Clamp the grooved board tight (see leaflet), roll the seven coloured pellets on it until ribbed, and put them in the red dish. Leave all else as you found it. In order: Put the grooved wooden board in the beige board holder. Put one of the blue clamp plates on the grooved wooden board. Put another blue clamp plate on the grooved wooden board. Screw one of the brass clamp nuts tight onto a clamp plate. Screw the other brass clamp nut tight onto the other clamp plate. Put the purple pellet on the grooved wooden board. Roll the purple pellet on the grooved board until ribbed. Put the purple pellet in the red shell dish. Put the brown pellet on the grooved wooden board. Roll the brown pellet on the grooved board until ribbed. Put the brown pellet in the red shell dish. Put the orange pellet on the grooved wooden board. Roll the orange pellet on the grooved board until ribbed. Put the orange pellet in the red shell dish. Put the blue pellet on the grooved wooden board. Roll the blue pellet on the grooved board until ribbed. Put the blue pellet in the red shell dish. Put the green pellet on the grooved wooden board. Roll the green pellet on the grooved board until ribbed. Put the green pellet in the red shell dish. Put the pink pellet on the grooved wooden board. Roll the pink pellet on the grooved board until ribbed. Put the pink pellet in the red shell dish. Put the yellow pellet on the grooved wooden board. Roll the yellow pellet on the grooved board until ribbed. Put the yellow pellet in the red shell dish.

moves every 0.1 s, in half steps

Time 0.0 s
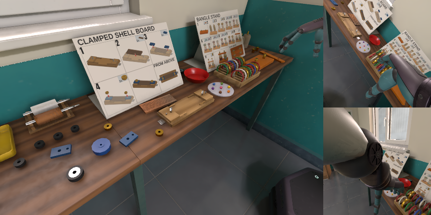C540 R639561417500600500410500543096t515488623i521606624m504606625r487607622l472604602e734462379

R500498498
B501502499
B505506496
R500500498 B511513492
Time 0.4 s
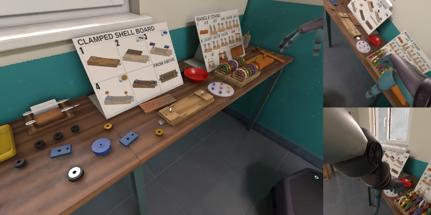C540 R638561417500600500410500544096t515488623i521606624m504606625r487607622l472604602e734462379

B518520487
B523526483
B528532480
B533537477
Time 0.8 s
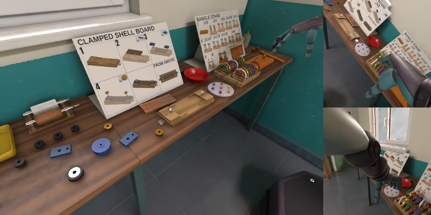C540 R629561415500600500412500548096t515488623i521606624m504606625r487607622l472604602e724462373

B537542473
B541545470
B544549468
B547552466
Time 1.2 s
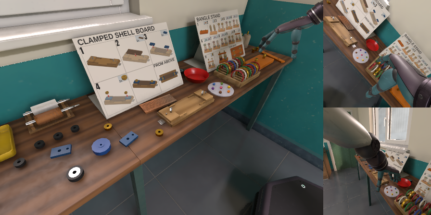C540 R613561415500600500417500556096t515488623i521606624m504606625r487607622l472604602e705462365

B549554464
B551555463
B551555463
B550555464
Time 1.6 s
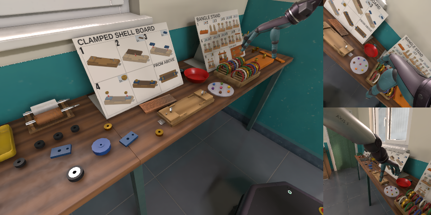C540 R595561416500600500423500564096t515488623i521606624m504606625r487607622l472604602e681462357

B549555465
B548553466
B546550467
B542547469
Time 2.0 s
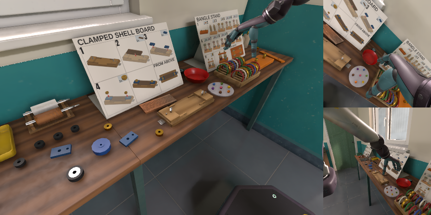C540 R577561418500600500430500571096t515488623i521606624m504606625r487607622l472604602e657462351

B538543472
B534538475
B530533478
B524528482
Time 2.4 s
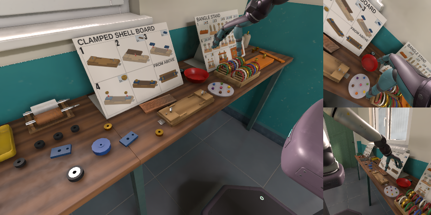C540 R565561421500600500435500576096t515488623i521606624m504606625r487607622l472604602e639462348

B519522486
B513515490
B508508494
hold
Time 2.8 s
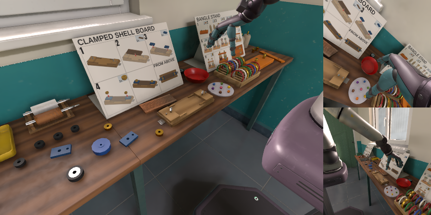C540 R561561422500600500437500578096t515488623i521606624m504606625r487607622l472604602e632462347

hold
hold
hold
hold
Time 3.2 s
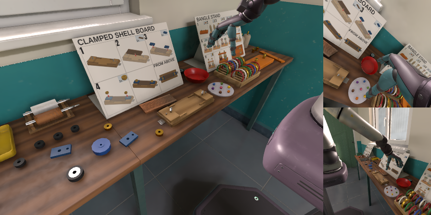C540 R561561422500600500437500577096t515488623i521606624m504606625r487607622l472604602e632462348

R482506490t500503501i500499500m500499500r500499500l500499501
R463516481500502500500t500508502i500496501m500498500r500496500l500497502
R438530469t500505502i500497501m500498500
R423536461500504500500t500515503i500491502m500493500r500494500l500496502
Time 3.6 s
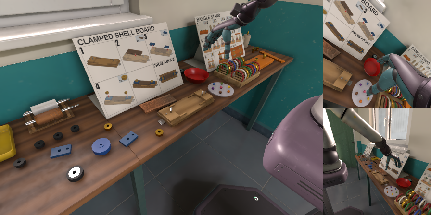C540 R555565419500600500437500578095t515494625i521602625m504604625r488603622l472602604e626460349

R414540457500504500500t500501500i500496500m500495500e379468508
R412540456502506500500i500499500m500499500e372474504
R417536460t500504500i500498500m500499500r500496500l500497501
R430530465t500499499i500498500m500495500l500501500
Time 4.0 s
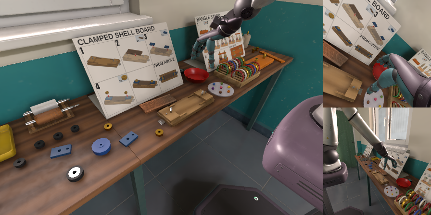C540 R541572412500600500439500580084t515500626i521597626m504600625r488598622l472598606e605456350

R445522471500502500500t500499499i500497500m500495500l500499501
R453520474t500497498l500499501
R456520477500504500500t500507501i500496500m500498500
R454520477t500503500i500497500m500496500r500497500l501497501
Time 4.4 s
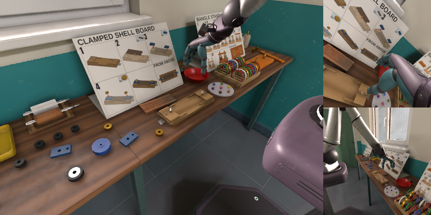C540 R533576408500600500441500580079t515501625i521594626m504595625r488596622l472597606e588454347

R450520476t500505501i500498500m500498500l501497501
R447520473500502500500t500514500i500494501m500495500r500497500l500498501
R445524473500502500500t500501500i500499500m500499500
R441526472500504500500t500508500i500495500m500496500r500496500l500497501
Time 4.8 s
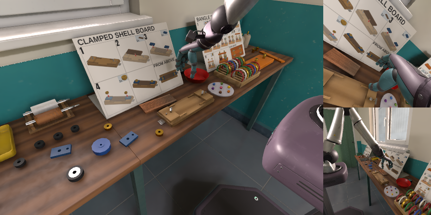C540 R524579404500600499442501581067t515508626i521590626m504591625r488593622l472595607e571455340

R424536464t500495499i500500499
R408544456502504500500t500501500i500501500m500498500r500495500l500496502
R398554451502504500500t501512499i500495500m500495500
R400558452502506500500t500499500i500499500m500499500r500497500l500497501
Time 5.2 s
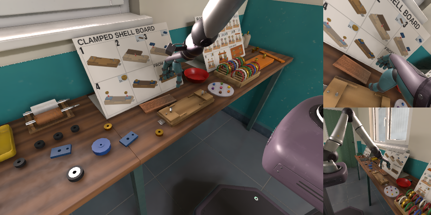C540 R509587397500600500444500583059t516513625i521587626m504587625r488588622l472590609e552462332

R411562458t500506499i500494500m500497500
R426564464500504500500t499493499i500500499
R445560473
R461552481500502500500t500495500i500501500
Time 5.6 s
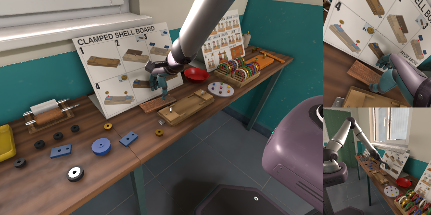C540 R497597391500600500445501584062t515509624i521585625m504586625r488587622l472588609e536472324

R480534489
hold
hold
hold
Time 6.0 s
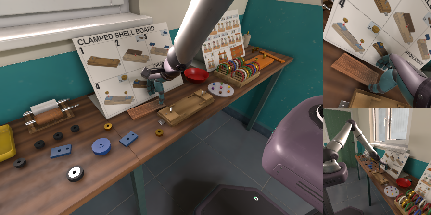C540 R495601390500600500446500584063t515508625i521586626m504586625r488587622l472588609e531476322

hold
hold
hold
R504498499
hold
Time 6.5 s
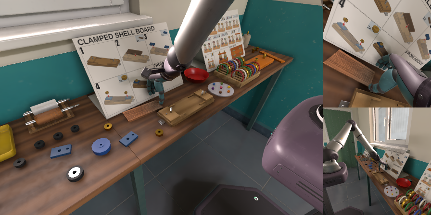C540 R495601390500600500446500584063t515508625i521586626m504586625r488587622l472588609e531477322

hold
hold
R488498489
R473500475
R454500460
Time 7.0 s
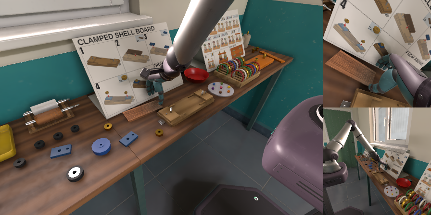C540 R493601389500600500446500584063t515508625i521586626m504586625r488587622l472588609e531477321

R446500452
R447500455
R456500461
R473500475
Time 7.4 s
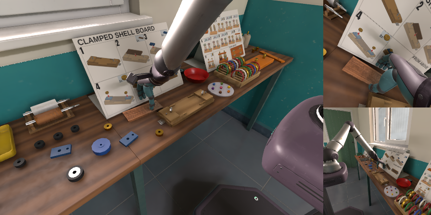C540 R485601381500600500446500584063t515508625i521586626m504586625r488587622l472588609e529478315

hold
hold
hold
hold
R502514500
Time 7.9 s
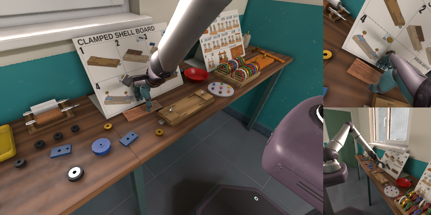C540 R483601380500600500446500584063t515508625i521586626m504586625r488587622l472588609e528479313

R501528502501498502500
R500540502
R500540500
R502528499500500500500
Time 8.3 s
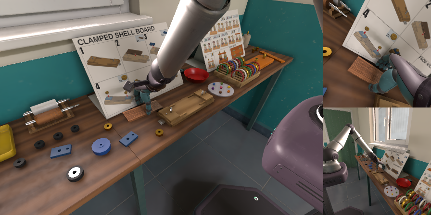C540 R482607380500600500445500584063t515508625i521586626m504586625r488587622l472588609e525484312

hold
hold
Rt500504500i500496500m500495500r500495500l500495500
hold
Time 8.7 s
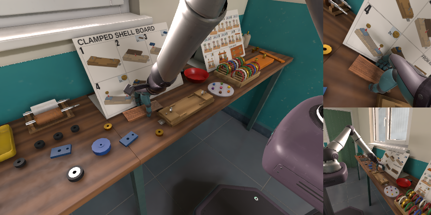C540 R483608380500600500445500584061t515508625i521585626m504584625r488586622l472587609e523486311

R502500500t500504500i500496500m500495500r500495500l500496500
Rt500499500i500496500m500499500r500496500l500497500
Rt500511499i500495499m500497499r500495500l500496500
Rt501524497i500489499m500494499
